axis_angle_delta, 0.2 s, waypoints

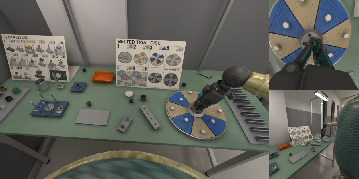R 603 -199 61, 5 22 -97, 97 -23 0, 8. Base. Head 17 47. Camera 126 22 601, 66 20 -73, 29 -96 0

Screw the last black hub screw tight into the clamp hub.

position: 0.5 -0.3 -0.1; rotation: 0.00 0.00 -1.00 23.0; gripper: 0.0
base: 0.0 0.0 0.0
head: -0.1 0.0
